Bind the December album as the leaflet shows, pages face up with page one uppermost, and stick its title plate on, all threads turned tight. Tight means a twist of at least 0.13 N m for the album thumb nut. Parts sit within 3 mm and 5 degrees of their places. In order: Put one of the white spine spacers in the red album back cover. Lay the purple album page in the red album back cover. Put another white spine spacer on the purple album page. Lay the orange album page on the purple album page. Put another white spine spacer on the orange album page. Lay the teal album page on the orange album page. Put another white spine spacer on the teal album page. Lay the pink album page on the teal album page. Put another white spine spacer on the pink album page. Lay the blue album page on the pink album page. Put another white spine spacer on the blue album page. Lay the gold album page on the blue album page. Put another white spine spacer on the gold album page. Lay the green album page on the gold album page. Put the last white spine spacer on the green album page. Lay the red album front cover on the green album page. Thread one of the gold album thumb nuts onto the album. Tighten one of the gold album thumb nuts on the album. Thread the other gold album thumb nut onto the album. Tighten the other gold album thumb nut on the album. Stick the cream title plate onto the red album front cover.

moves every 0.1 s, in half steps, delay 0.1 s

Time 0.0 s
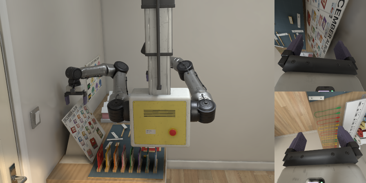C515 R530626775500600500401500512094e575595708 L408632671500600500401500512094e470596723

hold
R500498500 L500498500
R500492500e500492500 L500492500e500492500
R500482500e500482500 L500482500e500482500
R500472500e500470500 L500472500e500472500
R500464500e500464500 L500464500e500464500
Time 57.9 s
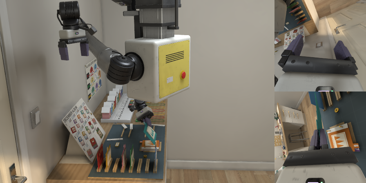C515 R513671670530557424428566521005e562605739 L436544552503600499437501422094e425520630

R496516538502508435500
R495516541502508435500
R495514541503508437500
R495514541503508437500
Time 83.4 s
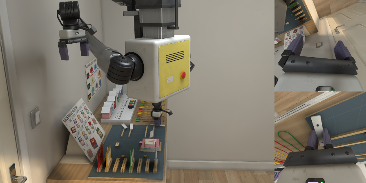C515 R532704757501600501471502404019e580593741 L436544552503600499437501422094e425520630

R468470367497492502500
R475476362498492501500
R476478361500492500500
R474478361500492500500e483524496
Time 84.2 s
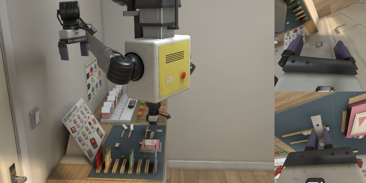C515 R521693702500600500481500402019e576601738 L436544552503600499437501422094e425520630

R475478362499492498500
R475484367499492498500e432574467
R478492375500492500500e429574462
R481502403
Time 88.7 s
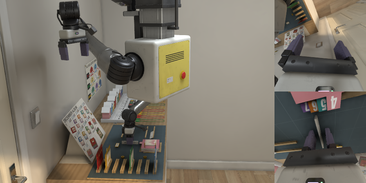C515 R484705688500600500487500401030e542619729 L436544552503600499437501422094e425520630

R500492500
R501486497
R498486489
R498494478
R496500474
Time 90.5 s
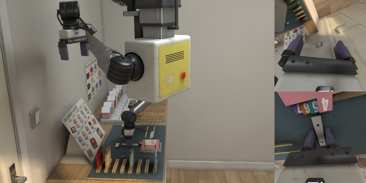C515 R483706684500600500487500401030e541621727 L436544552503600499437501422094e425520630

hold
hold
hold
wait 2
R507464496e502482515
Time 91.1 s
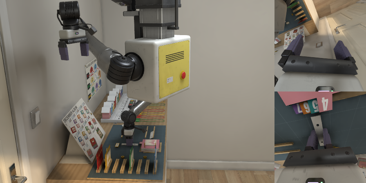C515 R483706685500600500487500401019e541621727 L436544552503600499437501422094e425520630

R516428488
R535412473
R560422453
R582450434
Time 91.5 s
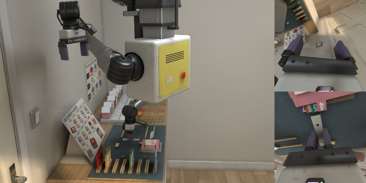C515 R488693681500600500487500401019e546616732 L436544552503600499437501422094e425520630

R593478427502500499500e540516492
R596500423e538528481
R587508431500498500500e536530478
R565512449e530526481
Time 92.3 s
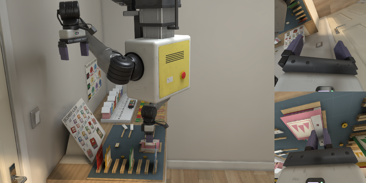C515 R514690660500600500488500401019e556623727 L436544551503600499437501422094e425520630

R500500500
R500502500
R500504500
R500506500
R500508500
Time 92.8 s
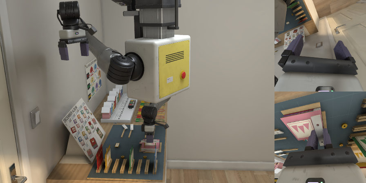C515 R514691660500600500488500401019e556624726 L436544552503600499437501422094e425520630

R500510500
R500510500498500501500
R500514500
R500532500
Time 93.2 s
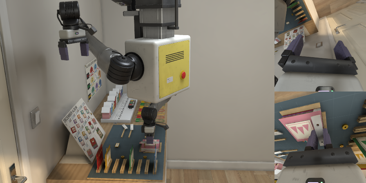C515 R514693660500600500488500401019e557624726 L436544552503600499437501422094e425520630

R500548500
R499538498
R500514500
hold
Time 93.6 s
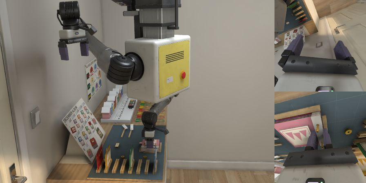C515 R514700660500600500488500401019e557626724 L436544551503600499437501422094e425520630

hold
R500500500
R500500500500500500510
R500500500500500500506
hold
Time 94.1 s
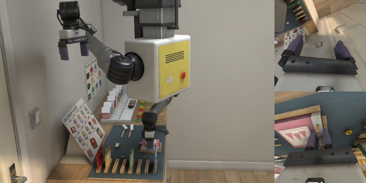C515 R514700660500600500488500401020e557626724 L436544552503600499437501422094e425520630

hold
R500496500
R500472500
R501446497499504498505e498484515
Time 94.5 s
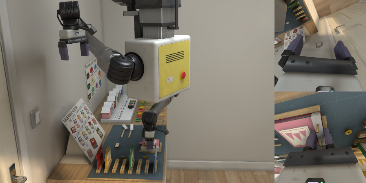C515 R514698660500600500488500401025e557626725 L436544551503600499437501422094e425520630

R505438485490520492500e501486513
R512446471479540482500e512496504
R518462460472552478500e524502497
R517472459472556478500e527506495
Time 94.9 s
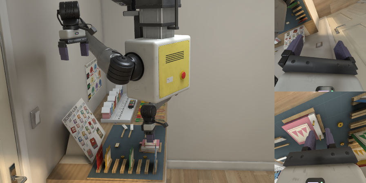C515 R516687655508599486464490407030e559624726 L436544552503600499437501422094e425520630

R515478460472556478500
R515478460471556476500
R515478460471556476500
R512478459470556479500
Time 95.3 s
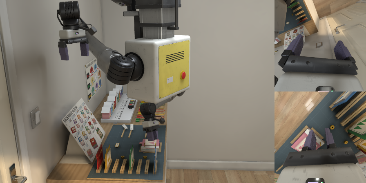C515 R519682647514592462429483432030e566625724 L436544552503600499437501422094e425520630

R512478459470556479500
R512476459472554478500
R510478460472554478500
R509480461470556479500e547494489
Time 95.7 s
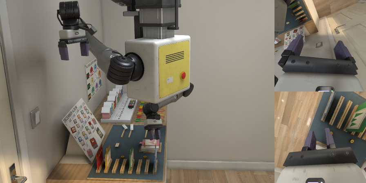C515 R521677638508580440406486469030e576626721 L436544552503600499437501422094e425520630

R506492465472554478500
R501504471473552479500
R499512479478540483500
R500512488486528490500
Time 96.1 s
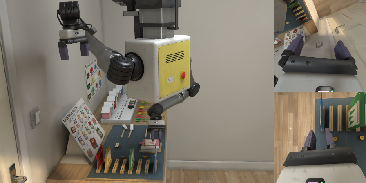C515 R522677632494566426400498506030e584626718 L436544551503600499437501422094e425520630

R497508495492514495500
hold
hold
hold
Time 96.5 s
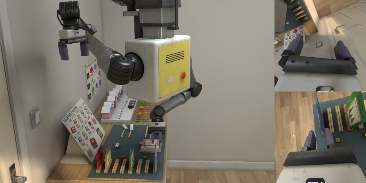C515 R522678631491564424401500512030e586626717 L436544552503600499437501422094e425520630

R499512487
R496524472502500499492
R495534458
R496536455
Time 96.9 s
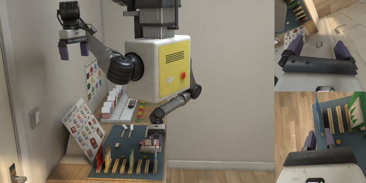C515 R521683626491565424401500512028e584630713 L436544551503600499437501422094e425520630

R495532463
R496524472
R499512487
hold
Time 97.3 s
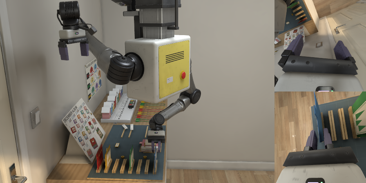C515 R520688620491565424401501512022e582635708 L436544551503600499437501422094e425520630

hold
R500500500501500502478
hold
R500500500
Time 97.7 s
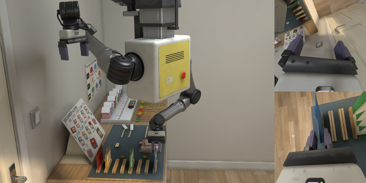C515 R520688620491565424401500512022e583635708 L436544552503600499437501422094e425520630

hold
hold
hold
hold
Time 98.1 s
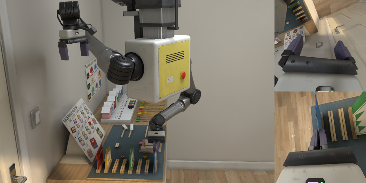C515 R520688620491565424401499512005e583635708 L436544552503600499437501422094e425520630

hold
R502500499499500498500
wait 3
R502474511
R504448528500500500500
R508434566
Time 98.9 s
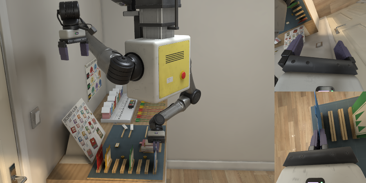C515 R520684622491565424401500512005e584632710 L436544551503600499437501422094e425520630

R510434595
R513434615499500498500
R513440617500500493500
R504460608500504474500
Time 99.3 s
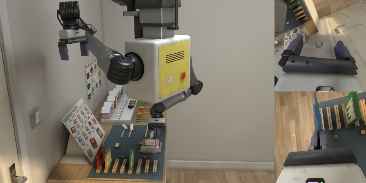C515 R523671641491565424401501512005e590615725 L436544552503600499437501422094e425520630

R493480594500508455500e478456540
R485502571500508441500
R482512554500508436500
R482518542502508435500
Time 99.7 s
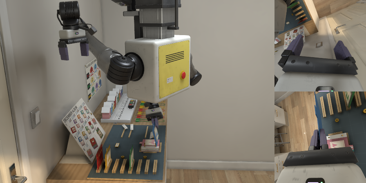C515 R522668659509565425407533517005e583611731 L436544552503600499437501422094e425520630

R482518542502510435500
R482518542502510435500
R482516542501508438500
R481516541501508438500
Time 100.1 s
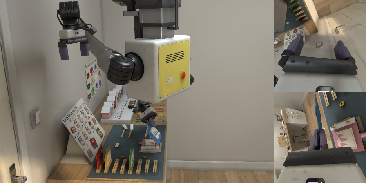C515 R518671668533555423433571523005e572615731 L436544552503600499437501422094e425520630

R481514541502508435500
R481514541502508435500
R481516541501508438500
R481522541501508442500
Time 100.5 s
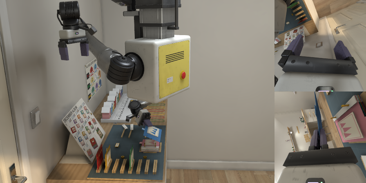C515 R514674676549537421473593526005e560619730 L436544552503600499437501422094e425520630

R484532534502508447500
R489540521502504466500
R497542507
R500528500
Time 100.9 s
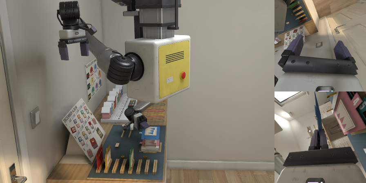C515 R511681682555521419504596527005e551624726 L436544552503600499437501422094e425520630

R500512500
hold
hold
R499504498499500498500
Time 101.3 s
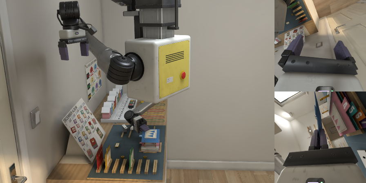C515 R511683682555521419503596528005e551624726 L436544552503600499437501422094e425520630

R497508499
R497510499
R498510501
R501512502
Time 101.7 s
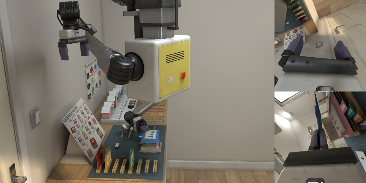C515 R510685682555520419504596527005e549626725 L436544551503600499437501422094e425520630

R500514500
R500524500
R500534500
R502526499
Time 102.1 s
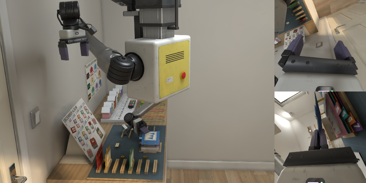C515 R511689682555520419504596527005e547628722 L436544552503600499437501422094e425520630

hold
R500502500
hold
R500500500502500499510
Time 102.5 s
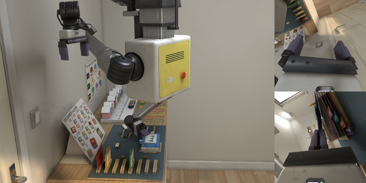C515 R511692682555521419504596527005e547628722 L436544552503600499437501422094e425520630

hold
R498500501500500500500
hold
hold
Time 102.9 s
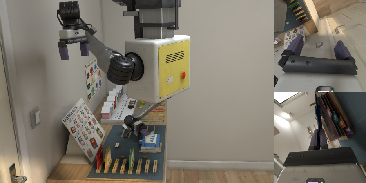C515 R511692682555521419504596528013e546628722 L436544552503600499437501422094e425520630

hold
R500498504500500500519
R498498523
R497498544
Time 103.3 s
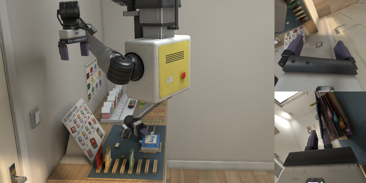C515 R511691683555521419504596527028e546628722 L436544551503600499437501422094e425520630

R494496558501500502500
R492498562502496506500
R486498568508484521500
R478500573515472535504e475466528
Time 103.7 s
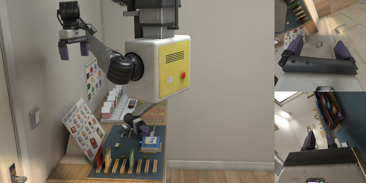C515 R509691695556523421501596528034e543625724 L436544552503600499437501422094e425520630

R472500579520466547500e478458533
R470500580520462551500
R470500583520462551500
R470500583520462551500
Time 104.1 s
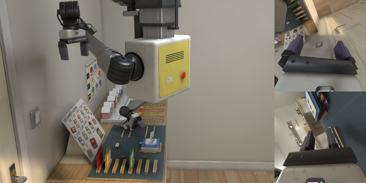C515 R503691711561553440462585536038e540617731 L436544552503600499437501422094e425520630

R468500584522462550500
R465500583522462550500
R463498585520462551500
R463496585521462553500
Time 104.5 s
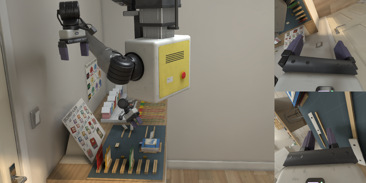C515 R496691728549580466426559532038e543610736 L436544552503600499437501422094e425520630

R465496583521464553500e531468523
R463498580520464551500e531472519
R466506569521464548500
R472518553519466545500
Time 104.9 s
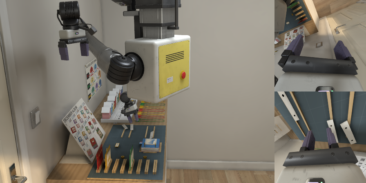C515 R489690745522597489404524515038e549604739 L436544552503600499437501422094e425520630

R485526528515474535500
R493526511509484522500
R497516499503494512500
R499508498500498504500
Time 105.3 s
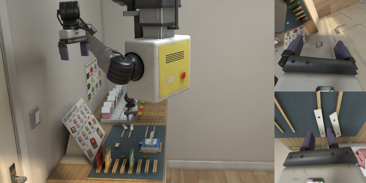C515 R486695751502600500400502499038e554606739 L436544552503600499437501422094e425520630

hold
hold
R500520500500500500492
R500540500
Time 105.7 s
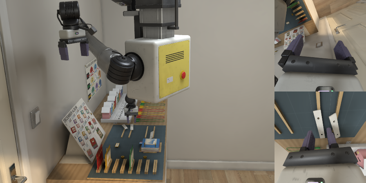C515 R486695751501600500400501499038e553606739 L436544552503600499437501422094e425520630

R499546498
R500536500
R501520502
R500510500
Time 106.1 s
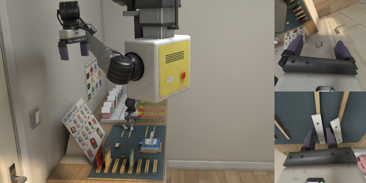C515 R486704751501600500400501499030e550611736 L436544552503600499437501422094e425520630

hold
hold
R502500499500500500470
hold
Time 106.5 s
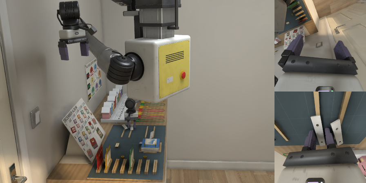C515 R485704751501600500400501499026e550611736 L436544552503600499437501422094e425520630

hold
hold
hold
hold
R510482470500488500500
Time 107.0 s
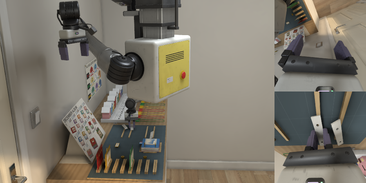C515 R486704751501600500400501499019e550611736 L436544552503600499437501422094e425520630

R520464438500472500500e537474517
R532464404500456500500e544472517
R536474385500448500500
R539480371499442498500
